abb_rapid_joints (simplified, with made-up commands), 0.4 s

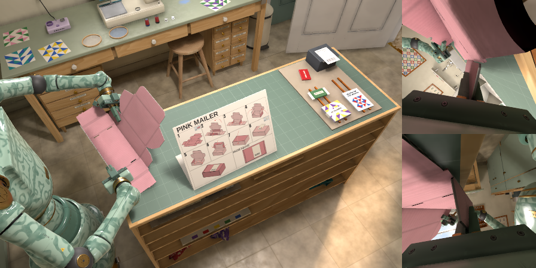R joints 38 43 -60 94 141 -62 104, 380 -60 62, -16 94 -31, -98 -18 -3, 3. L joints 41 40 -42 78 140 -79 158, 502 151 95, 3 -92 -39, 77 27 -58, 3. Torso joints 348. Base. Camera 466 -852 1220, 24 54 -81, 89 -45 -4
T_ROB_R: MoveAbsJ [37.5,42.7,-60.5,94.4,141.5,-62.4,103.7], v10, fine, tool0;
T_ROB_R: g_MoveTo 2.9;
T_ROB_L: MoveAbsJ [41.1,40.2,-42.2,78.3,139.9,-78.8,157.6], v10, fine, tool0;
T_ROB_L: g_MoveTo 3.1;
Set_torso [348.1];
Set_base [0.0,0.0,0.0];

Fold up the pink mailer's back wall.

T_ROB_R: MoveAbsJ [39.5,43.8,-62.9,96.8,134.3,-57.5,108.7], v30, fine, tool0;
T_ROB_R: g_MoveTo 0.5;
T_ROB_L: MoveAbsJ [37.9,36.0,-36.8,73.7,139.8,-80.9,138.2], v60, fine, tool0;
T_ROB_L: g_MoveTo 0.3;
Set_base [0.0,-0.1,0.0];
